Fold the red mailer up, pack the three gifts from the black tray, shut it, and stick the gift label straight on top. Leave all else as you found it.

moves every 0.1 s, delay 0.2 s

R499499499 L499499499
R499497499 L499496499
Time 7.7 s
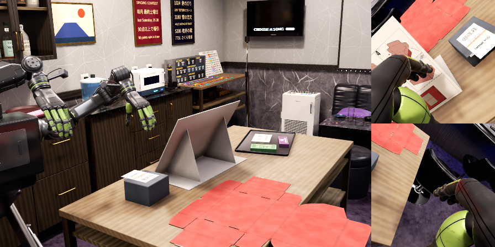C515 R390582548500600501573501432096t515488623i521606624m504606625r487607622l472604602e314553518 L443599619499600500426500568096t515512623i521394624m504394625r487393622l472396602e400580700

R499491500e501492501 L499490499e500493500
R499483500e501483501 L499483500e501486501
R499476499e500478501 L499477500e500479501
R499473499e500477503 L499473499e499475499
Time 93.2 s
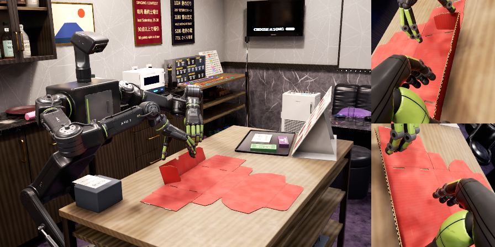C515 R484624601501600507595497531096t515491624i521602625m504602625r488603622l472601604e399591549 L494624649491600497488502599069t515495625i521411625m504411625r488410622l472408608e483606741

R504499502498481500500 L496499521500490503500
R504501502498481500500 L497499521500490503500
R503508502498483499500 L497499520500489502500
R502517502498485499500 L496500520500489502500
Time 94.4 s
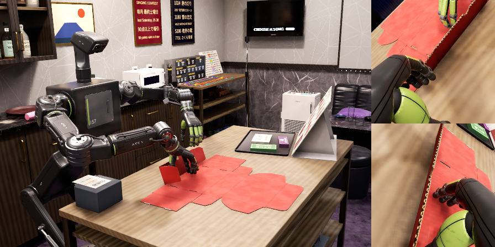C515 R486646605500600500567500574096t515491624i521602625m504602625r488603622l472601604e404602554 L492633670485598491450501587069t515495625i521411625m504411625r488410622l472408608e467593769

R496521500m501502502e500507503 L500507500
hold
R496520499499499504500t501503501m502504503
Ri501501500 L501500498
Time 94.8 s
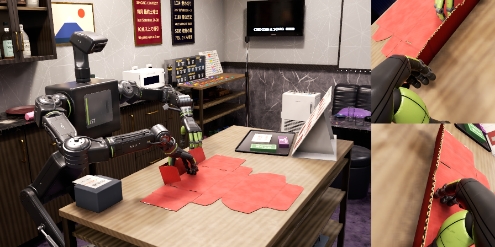C515 R486647605504600501568497573096t514489623i521601625m503600623r488603622l472601604e403603554 L492639671485599491451501587069t515495625i521411625m504411625r488410622l472408608e466594769

Rt501504501m502505503
Rt501505502m502506503 L501500499
hold
Rt502506502m502507503 L502501499
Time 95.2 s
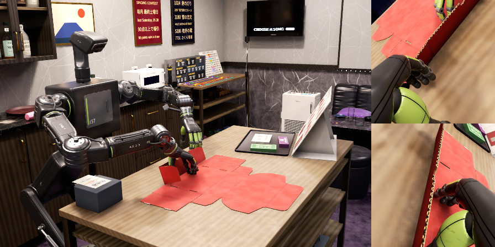C515 R486647605504600501568496573096t514489623i521603625m503600624r488603622l472601604e403604554 L492639671485599491450501587069t515495625i521411625m504411625r488410622l472408608e466595769

L504501498
Ri499500500m502508502
Rt501505502m502508501
Rm502509501
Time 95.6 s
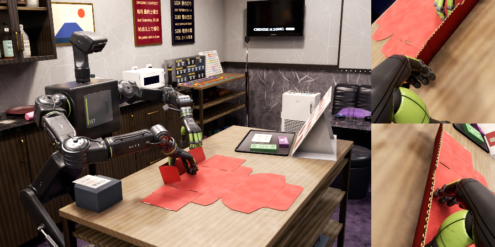C515 R486646605505600502568495573096t515490624i522603625m504600626r488603622l472601604e402604554 L492639670486599491450501587069t515495625i521411625m504411625r488410622l472408608e466595768

hold
Rt501506501m502509500 L503501499
Rt502506502m502510500 L510501499501499501500
L519502499501497501500
L525502494500495500500
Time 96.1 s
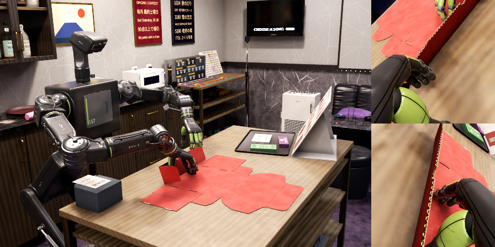C515 R486646605505600502568495573096t515491624i521603625m504601626r488603622l472601604e402604554 L492639670486599491450501587069t515495625i521411625m504411625r488410622l472408608e467595768

Rm502510500 L526502489500494500500
L525501486500493500500
L523501486500492500500t500501500i500499500m499498500r500499500
Rm502511500 L520501483500491500500
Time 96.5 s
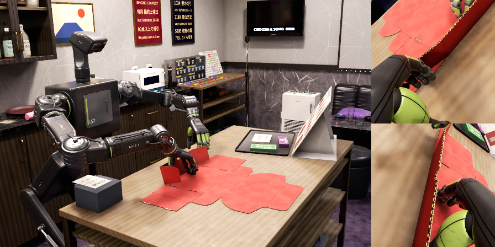C515 R486646605505600501568496573096t515491624i521603625m504601626r488603622l472601604e402604554 L501640668486599490445500583069t515495625i521411625m504411625r488410622l472408608e470601763

L516500479500489500500
L511500474500488500500m500499500
L507500471500488500500t500501500r500501500
L500499469500488500500t500496500i500502500m501501500
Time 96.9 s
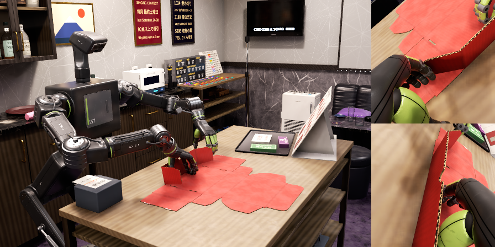C515 R486646605504600501568496573096t515491624i521603625m504601625r488603622l472601604e402604554 L510640659487598488432500573071t515496625i521411626m503409625r488409622l472408608e476610751

Rm502512499 L495498469500488499500t501491500i500505500m501503500r500503500l501502501
L491499471501489499500t501480499i500510500m500506499
L490499475501491500500t501476497i500512499m500508499r500504500l500504501
Rm501510500 L490498481500494500500t499504500i501499500m500503500l500501500
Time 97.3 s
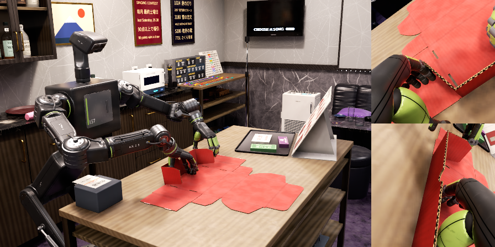C515 R486646605504600501568496573096t515491624i521603625m504601625r488603622l472601604e402604554 L509639647490598486421501561066t515493625i520413626m504410625r488410622l472408608e479615740

L491499486t499510501i501497500m500503501r500505500l499502500
R496521501t501507502m500508501 L492498488t504512501i501495500
L494499492t501501500i501501500m500504500r500504500l500505500
Rm500507501 L495500494t501493499i500504500m500501500r500503500l501505500
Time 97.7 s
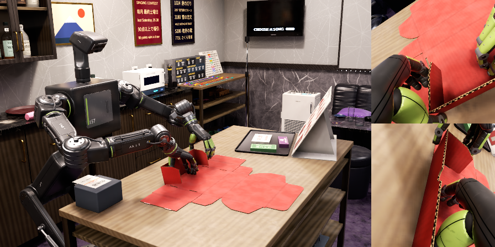C515 R486646605504600501568497573096t515491624i521603625m505605625r488603622l472601604e403603554 L504639639492599485415501553054t514486625i521418625m504416625r488414622l472411609e481618731

Rm500506501 L496500495t501482498i500509500m500502499r500505500l501507500
L497500496t502473495i499513499m500505499
Rt501505501m500502500 L497499497t503467490i500518496m500508498
Rt501508502i500497501m500498501 L497499497t503476493i500515497m500506499
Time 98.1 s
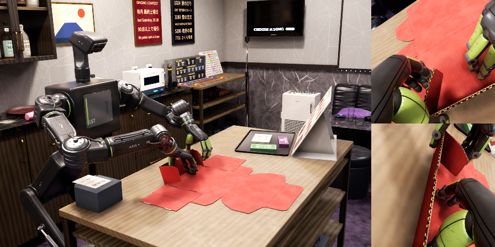C515 R486646605504600501568496573096t515491624i521603625m504605625r488603622l472601604e402603554 L501638636492599485416501554048t515483624i521420625m504419625r488419622l473418609e482619728

Rt501512503i500495502m500497501 L498499495t504480494i500515497m500510499r500508500l500507500
Rt501511503i500496501m500497501 L499498494t504487497i500507499r500510500l500510500
Rt501509502i500498500 L499498493t506490498i500504500r500511500l500510500
Rt501507502i500499500 L499499493t506492499i500499501m500503501r500508500l500508500
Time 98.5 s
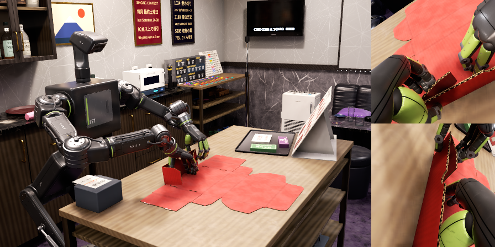C515 R486647605503600501568497574096t514490624i521601626m504603624r488603622l472601604e403603554 L499638636491599486416500554018t512466621i521437623m504427624r488423622l473422609e482620727

Rt501506502 L499499494t506494499r500506500l500505500
Rt501506502i501500500m500499502 L498500494l500504500
Rt501505501 L498500495t503496499m500501500r500503500l500503500
Lt502499500i500499501
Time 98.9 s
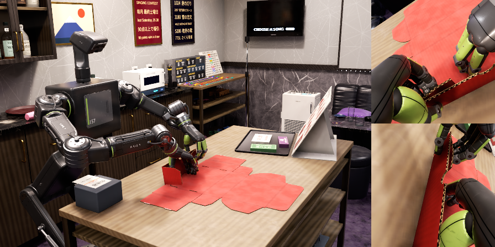C515 R486647605503600501567497574096t514489623i520601625m504603623r488603622l472601604e403603554 L498638634491599485416500554014t514465622i521439623m504434624r488435622l473433609e482620725

Rt501504501 Lt502501501i500498501m500500501
L501500498i500499501l500501500
Ri500501500 Lt502494499i500503500m500501500
Rt501503502 Lt501495499i500502500
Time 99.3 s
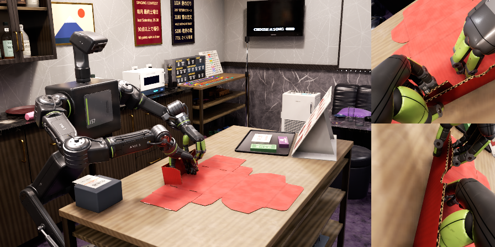C515 R486647605504600502568496574096t514490623i521601625m503603623r488603622l472601604e403604554 L497638633491599485416501554017t516467623i521437625m504434625r488438622l473436609e482620724

Lt500496499i500501500m500500499
L501500498t501492498i500502499m500501500
Rm501499502 Lt501490497i500504499m500501500
L501500499t502487495i500505498m500502499
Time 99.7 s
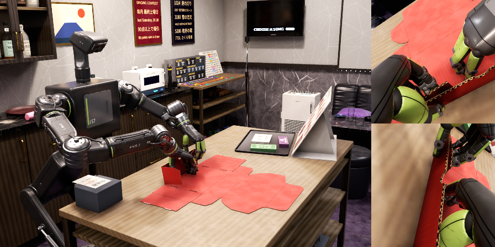C515 R486647605504600501568497574096t513489623i520601626m503603623r488603622l472601604e403604554 L497638633491599485416501554015t516467624i521438625m504435625r488438622l472437609e482620724

Lt502483493i500507497m500503498
Lt503480492i500508497m500503498
Rt501507502i501499500m501498502 Lt503479491i500508497m500504499
Rt501512503i500496501m500497502 Lt503476489i499510496
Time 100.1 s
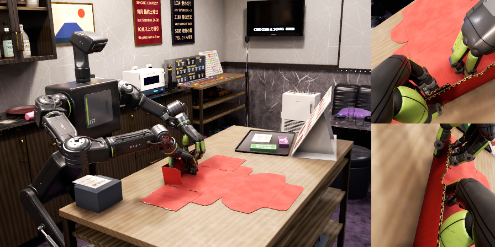C515 R486647605503600501568497574096t514489623i520601626m504603623r488603622l472601604e403604554 L497638633491599485416500554009t516463622i521442623m504437624r488438622l472437609e482620724

Rt501515503i500495501m500496502 Lt504473487i499512495m500503499
Lt504474487
Rt502512503i500497501m501497502 Lt504472486i500515494m500505499r500504500l500503500
R495519498t502509503i501499501 Lt504472486i500516494
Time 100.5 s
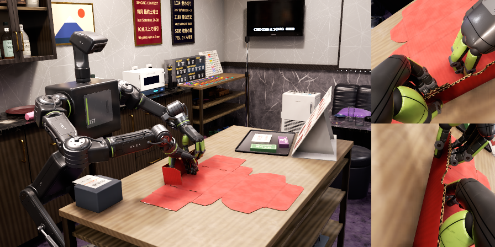C515 R486647605503600501568497574096t513489623i520600626m503603623r488603622l472601604e403603554 L496638633491599485416500554005t515461622i520442623m504441622r488438622l472437609e482620724

R496512498t502507502m501498502 Lt504471486l500503500
R497502498t501505502i501500500 L503498497t504473487i499514495l500502500
R498491498 L503497497t502479492i499510497m500501500r500501500
R499478498t501503501 L501497497t501487495i499507498m500501500
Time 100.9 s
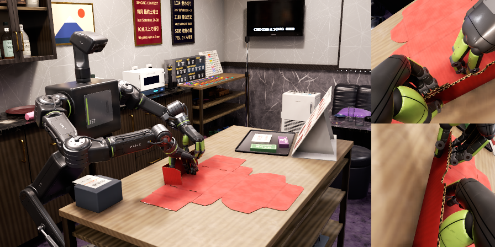C515 R486646605502600501567498574096t514492624i521601626m504605624r488603622l472601604e403603554 L497638633491599485416500554004t516461622i522442624m504443623r488442622l472440609e482620724

R499463496 Lt500496499i500504499
R498456494499501500500t500496499i500504499m500501500 L498497500t500501500i500501499m500501499r500499500l500499500
R499458489500504499500t500496499 L499497499t500503500i500499499m500499499r500497500l500496500
R500465483501509499500 L499497499t500500499i500501499m500501499r500499500l500499500
